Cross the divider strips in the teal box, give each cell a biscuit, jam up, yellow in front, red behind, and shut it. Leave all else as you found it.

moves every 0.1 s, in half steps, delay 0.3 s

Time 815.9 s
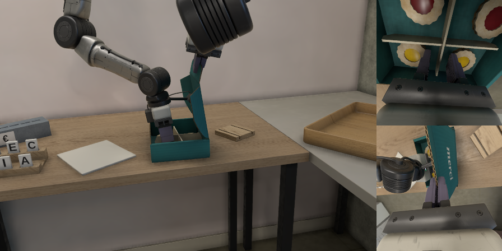C519 R505538480473591531596524513002e512501385 L481590482515599502513500401034e409510517

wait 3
L508500501
L516498502
L518498503
L514498503
L510500502
L510500502
L506500500
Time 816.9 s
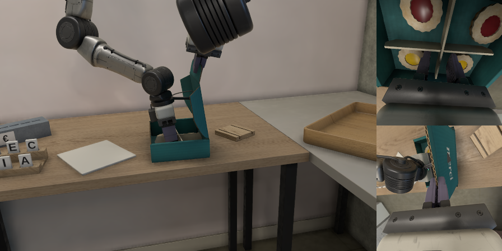C519 R505538480473591531596524513002e512501385 L484590483515599502513500401034e411510517

L500500500
L490496498
L480490497
L475472497
L478456496
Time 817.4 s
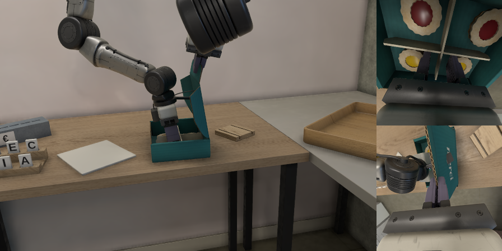C519 R505538480473591531596524513002e512501385 L485590483515599502513500401034e412511517

L485450499
L490458498
L496476500
hold
L500500500
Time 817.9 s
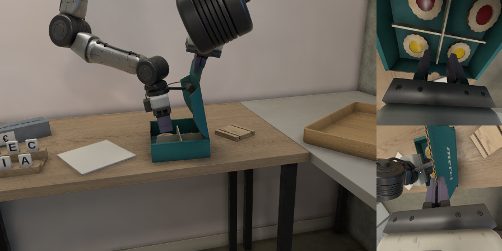C519 R505538480473591531596524513002e512501385 L480580482515599502513500401034e404509517

hold
Le505502510
Le520510539
L502500501e539514568
Le553514582
Le560510580
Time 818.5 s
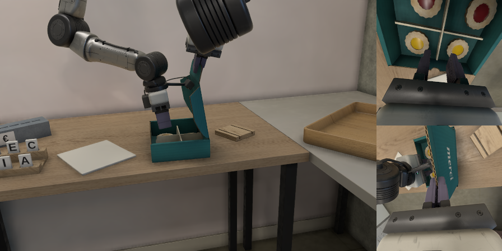C519 R505538480473591531596524513002e512501385 L480579482515599502513500401034e404508518

Le564506575
Le570502571
Le574500566
L500500500e576496558
Le579492551
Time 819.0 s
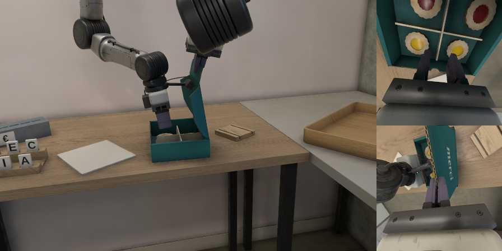C519 R505538480473591531596524513002e512501385 L480579482515599502513500401034e420511540

Le581488545
Le586484538
Le588482533
Le589478525
Le589476518
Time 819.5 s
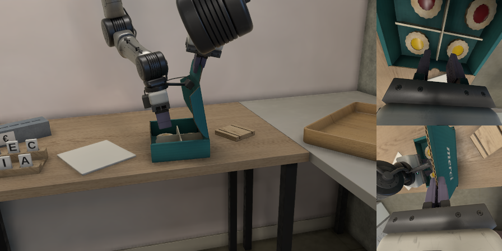C519 R505538480473591531596524513002e512501385 L480579482515599502513500401034e436510550

Le592472511
L500500500e592468504
Le591466496
Le590462487
L500500500e573468487
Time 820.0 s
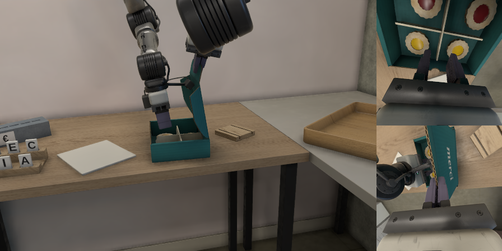C519 R505538480473591531596524513002e512501385 L480579482515599502513500401034e463503556

Le540482491
hold
hold
hold
hold
